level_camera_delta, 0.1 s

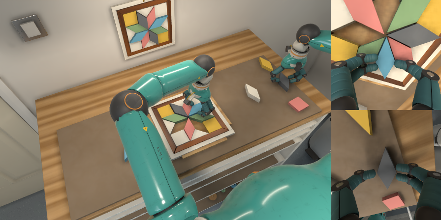R 465 750 679, 0 100 0, 100 0 5, 40, tips 0 -29 130, 12 28 131, -12 28 131. L 81 742 541, -4 100 2, -70 -4 71, 32, tips 0 25 130, 12 -23 131, -12 -23 131. Base. Camera 778, -5 81 59, 100 6 0

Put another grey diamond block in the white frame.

R500500500500500500491t500505500i500495500m500495500 L500500500500500500485t500494498i500504499m500504499 B500500500
